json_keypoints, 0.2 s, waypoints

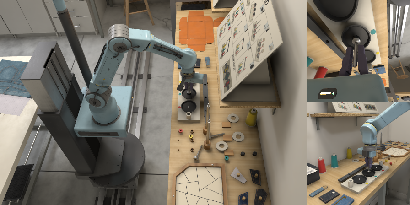R 520 40 73, 0 0 -100, -99 16 0, 14. Base. Camera 535 -960 1169, -13 63 -77, 99 8 -10
{"arm": {"points": [520.3, 40.7, 192.6, 536.7, 37.6, 72.6, 503.4, 43.0, 72.6]}, "base": [0.0, 0.0, 0.000]}

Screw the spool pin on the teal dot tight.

{"arm": {"points": [522.0, 38.4, 192.6, 531.7, 39.8, 72.6, 512.1, 36.1, 72.6]}, "base": [0.0, 0.5, 0.000]}
